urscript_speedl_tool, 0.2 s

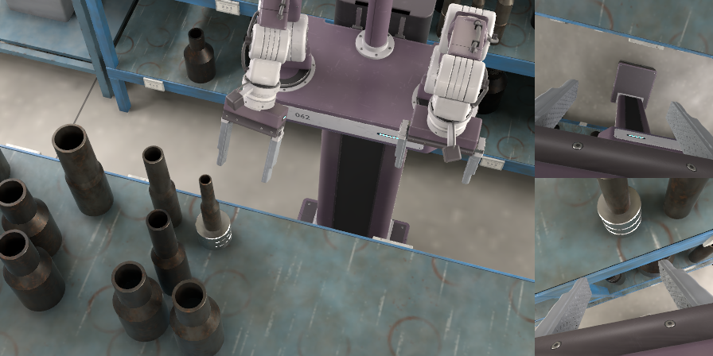R -76 1382 832, -20 87 -46, -91 0 41, 85. L 268 1275 762, 0 100 0, -96 0 29, 110. Camera 2869, -2 86 50, 100 2 0

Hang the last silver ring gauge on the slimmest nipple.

halt
